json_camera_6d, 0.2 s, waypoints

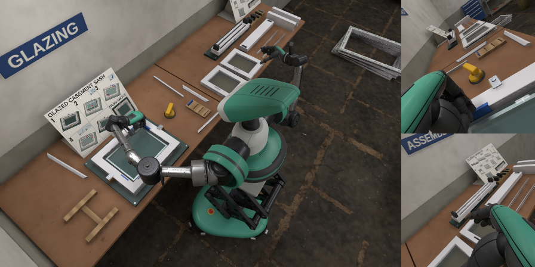R 351 -443 1454, -87 13 48, 18 -82 54, 96, tips 15 -12 123, 21 106 124, 4 106 125, -13 107 122, -28 104 102. L -310 -46 1402, 19 39 90, -57 79 -22, 0, tips 21 -44 81, 17 -47 124, 6 -44 74, -10 -41 66, -22 -39 60. Base. Camera 1263, 5 -54 -84
{"right": {"position": [0.351, -0.443, 1.454], "rotation": [-0.467, -0.554, -0.689, 0.178, -0.823, 0.540], "gripper": 0.096, "thumb": [0.015, -0.012, 0.123], "index": [0.021, 0.106, 0.124], "middle": [0.004, 0.106, 0.125], "ring": [-0.013, 0.107, 0.122], "little": [-0.028, 0.104, 0.102]}, "left": {"position": [-0.310, -0.046, 1.402], "rotation": [0.799, 0.475, -0.370, -0.572, 0.789, -0.224], "gripper": 0.000, "thumb": [0.021, -0.044, 0.081], "index": [0.017, -0.047, 0.124], "middle": [0.006, -0.044, 0.074], "ring": [-0.010, -0.041, 0.066], "little": [-0.022, -0.039, 0.060]}, "base": [0.000, 0.000, 0.000]}

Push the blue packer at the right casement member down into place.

{"right": {"position": [0.351, -0.443, 1.454], "rotation": [-0.468, -0.553, -0.689, 0.178, -0.823, 0.540], "gripper": 0.096, "thumb": [0.015, -0.012, 0.123], "index": [0.021, 0.106, 0.124], "middle": [0.004, 0.106, 0.125], "ring": [-0.013, 0.107, 0.122], "little": [-0.028, 0.104, 0.102]}, "left": {"position": [-0.310, -0.044, 1.409], "rotation": [0.799, 0.474, -0.371, -0.572, 0.789, -0.224], "gripper": 0.000, "thumb": [0.021, -0.045, 0.081], "index": [0.017, -0.049, 0.124], "middle": [0.006, -0.044, 0.074], "ring": [-0.010, -0.041, 0.066], "little": [-0.022, -0.039, 0.059]}, "base": [0.000, 0.000, 0.000]}
